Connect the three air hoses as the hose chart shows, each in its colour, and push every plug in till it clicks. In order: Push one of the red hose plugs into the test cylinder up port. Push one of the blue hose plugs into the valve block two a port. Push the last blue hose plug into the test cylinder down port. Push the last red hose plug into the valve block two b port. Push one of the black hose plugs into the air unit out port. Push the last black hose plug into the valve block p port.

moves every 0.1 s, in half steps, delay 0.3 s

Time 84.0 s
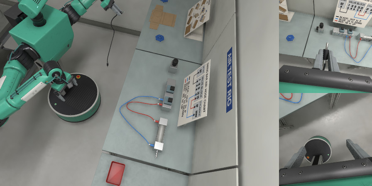C562 R413747374512599494455501411110e336725327 L483701496570569484478501403013e460699589

B548500501
R500500500 B549500501
B545500500
B537500500
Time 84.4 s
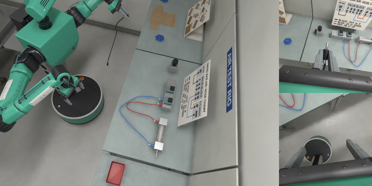C562 R427747367512599494455501411110e347725321 L497701489570569484478501403013e472700583

B525500500
B512500500
hold
hold
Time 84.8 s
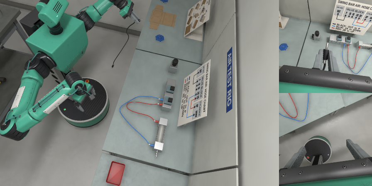C562 R444747358512599494455500411110e364725312 L513701481570570485478501403013e488699574

hold
hold
hold
hold
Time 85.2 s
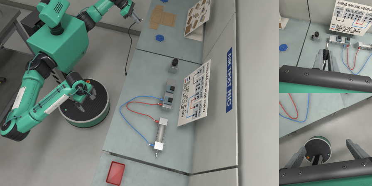C562 R444746358513599494455501411110e367724311 L513700481571569484478501403013e491699573

hold
hold
hold
hold
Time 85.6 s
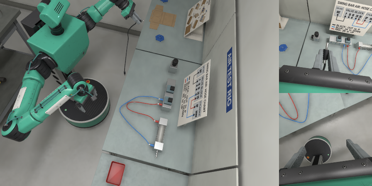C562 R445747358512599494455501411110e367725311 L514701480570569485478501403013e491699573

hold
hold
L498488502
L498476500
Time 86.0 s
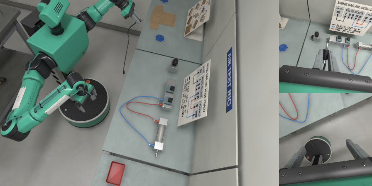C562 R444747358512599494455501411110e367725311 L514701481570569485478501403013e491699573

L499460496498500498500e494478491
L500444492499500496500e483462491
L502424490499500494500e483456484
L504412489497500493500e489458473
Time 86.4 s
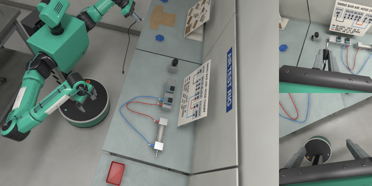C562 R444747358512599494455500411110e367725311 L514697480570569485478501403013e491698572

L514418480497500495500e497464465
L526430470499502496500e502466458
L540450459e509472453
L551466449498500498500e514478448
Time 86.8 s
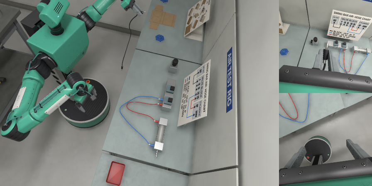C562 R444747358512599494455500411110e367725311 L515681478573566483478500403013e488690569

L562484441e520486441
L568494434500500500500e522492437
L570498432e521492433
L570500432500500500500e519494430
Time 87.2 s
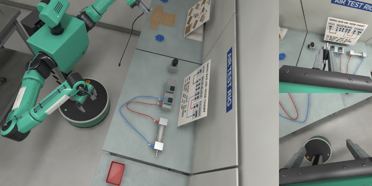C562 R444747358512599494455500411110e367724311 L525672468573566483477500403013e489683559

L570500434500500500500e519498430
L569502438e517500430
L563506447500500500500e516504436
L559510456500500502500e515508444
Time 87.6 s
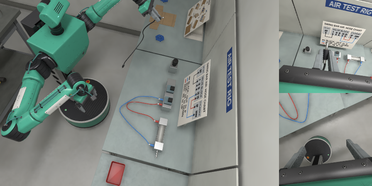C562 R445747358512599494455500411110e367725311 L539672454573567483477500403013e493681545

L553516465e515512452
L548518474e518520461
L538516483500502500500e516522468
L529514489e513516476
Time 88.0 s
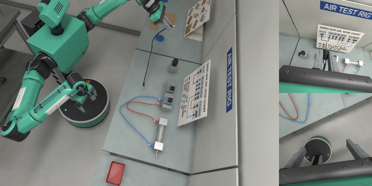C562 R444747358512599494455501411110e367725311 L555674441572568484478500403013e496681531

L518510493
L509504498
hold
hold
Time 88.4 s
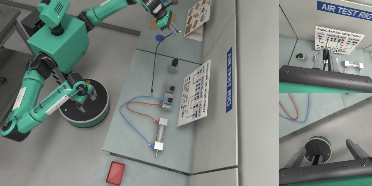C562 R444747358512599494455501411110e367725311 L562677437571568483477500403013e499685525

L497500504500500502500
hold
L500498502
hold
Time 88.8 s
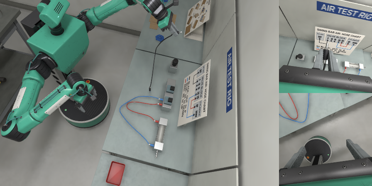C562 R444747358512599494455501411110e367725311 L564678436571568483477500403013e500685524

hold
hold
hold
hold
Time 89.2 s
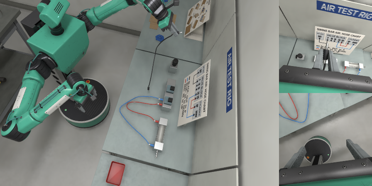C562 R444747358512599494455501411110e367725311 L564678436571569483477500403013e500685524

hold
L497498504
hold
hold
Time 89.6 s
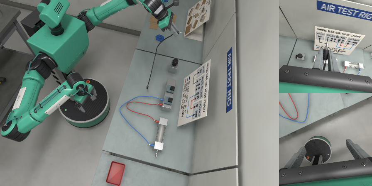C562 R444747358512599494455501411110e367725311 L564678436571569483477500403013e500685524

hold
hold
hold
hold
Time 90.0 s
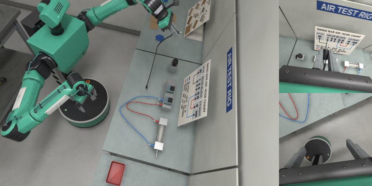C562 R444747358512599494455501411110e367725311 L564678436571569483477500403013e500685524

hold
hold
hold
hold
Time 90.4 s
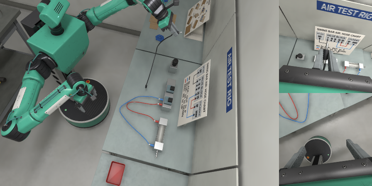C562 R444747358512599494455501411110e367725311 L564678436571569483477500403013e500685524

hold
hold
hold
hold
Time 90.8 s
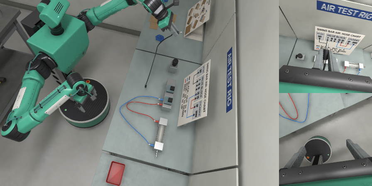C562 R444747358512599494455501411110e367725311 L564678436571569483477500403013e500685524

hold
hold
hold
hold
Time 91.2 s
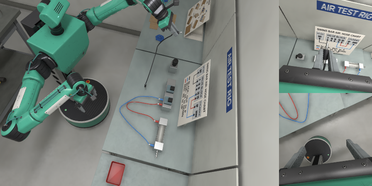C562 R444747358512599494455501411110e367725311 L564678436571569483477500403013e500685524

hold
hold
hold
hold
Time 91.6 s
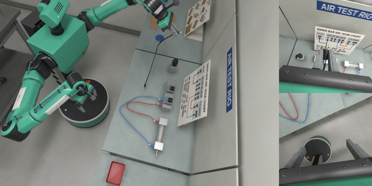C562 R444747358512599494455501411110e367725311 L564678436571569483477500403013e500685524

hold
hold
hold
hold
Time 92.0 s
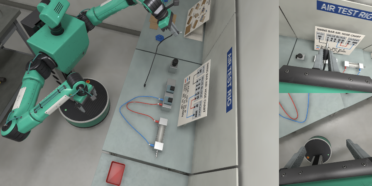C562 R444747358512599494455501411110e367725311 L564678436571569483477500403013e500685524

hold
hold
hold
hold
L498502512
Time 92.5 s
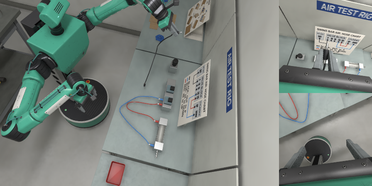C562 R444747358512599494455501411110e367725311 L564678436571569483477500403013e500685524

L498510520
L501520537500500502500
L502528551501500504500
L502534564501500506500
L501542569501498506500e506526562
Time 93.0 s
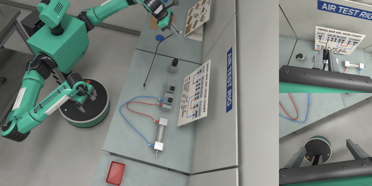C562 R444747358512599494455501411110e367725311 L564679438571568483477500403013e500686526

L495550568501498506500e504528566
L486556562503500507500e502534564
L475566556502500509500e503538560
L466574550502500511500e501540559
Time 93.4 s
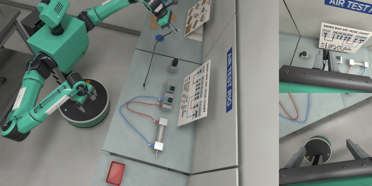C562 R444747358512599494455501411110e367724311 L565687450569571484477500403013e502691538

L460578547502500511500e497540558
L458582547502500511500e495540556
L458580547502500511500e494540554
L458580547502500511500e490540553
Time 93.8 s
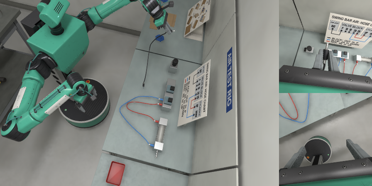C562 R444747358512599494455501411110e367724311 L561699461566574485478500403013e502699552

L458582549504500511500
L460580551504500511500
L462578552502500511500
L464580552502500513500
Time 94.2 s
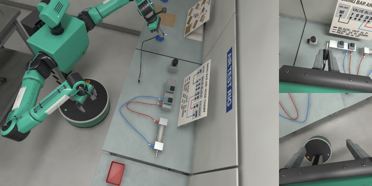C562 R444747358512599494455501411110e367725311 L552719472560579486477500403013e500708565

L466580552502500513500
L472580550502500511500e475538546
L483582546504500511500e476532540
L494584540504500511500e479530533
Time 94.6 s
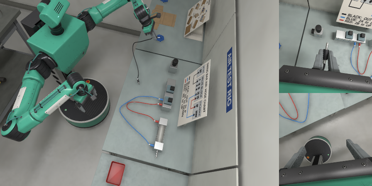C562 R444747358512599494455501411110e367725311 L544737483554584488477500403013e496718577

L508590534504500513500
L519592530502500513500
L526590525502500511500
L529588520502500511500
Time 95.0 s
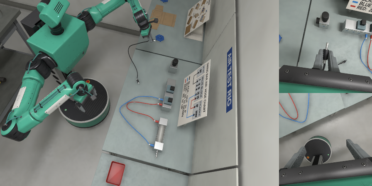C562 R444747358512599494455501411110e367725311 L541755493547588489477500403013e490725587

L535586509502500509500
L539584497502500509500
L545582488503500507500e531508465
L548580485501500506500e534508460
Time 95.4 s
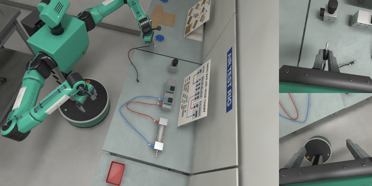C562 R445747358512599494455500411110e367725311 L547775498539592491477500403013e489732589

L548576483501500506500e535512458
L547576480501500504500e535514454
L547572478
L547566478
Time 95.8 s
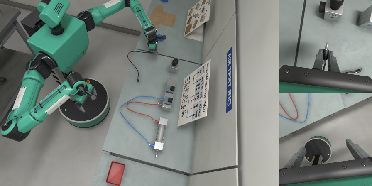C562 R445747358512599494455500411110e367724311 L557794496533594493478500403013e495735583

L545560480
L542554482
L538544485498502498500
L531534488
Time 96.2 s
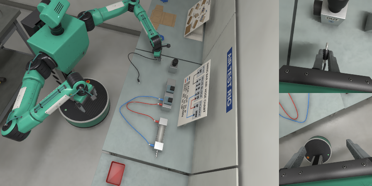C562 R445747358512599494455500411110e367725311 L567810492531595493478500403013e502739574

L520518492
L511508496
hold
hold
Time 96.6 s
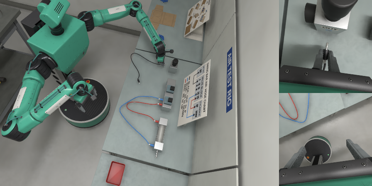C562 R445747358512599494455500411110e367725311 L576821489531595492477500403013e506743566

L498498500
hold
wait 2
L498496500
hold
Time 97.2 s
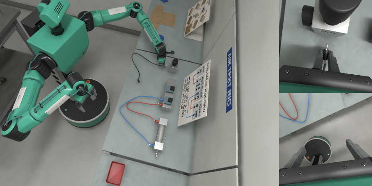C562 R444747358512599494455500411110e367725311 L578823488532595492477500403013e507744565

L498496500
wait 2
L500498500
L506498501
L512498500
L516498499502498502500
L518498499
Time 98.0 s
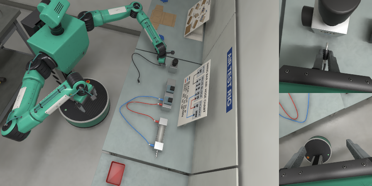C562 R444747358512599494455500411110e367725311 L578822488532595492477500403013e507744564

L521498498e511496476
L519498496
L519496497
L517498497
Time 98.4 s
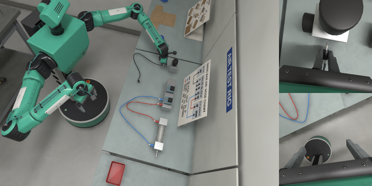C562 R445747358512599494455500411110e367725311 L582822488530595493478500403013e508744562

L519498496
L519498496
L519498496
L519498496
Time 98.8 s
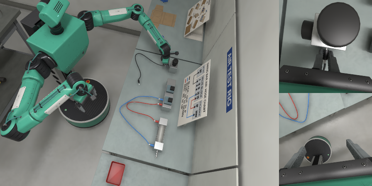C562 R444747358512599494455501411110e367724311 L586822487530595493478500403013e510744558

L515498497
hold
hold
L506498499
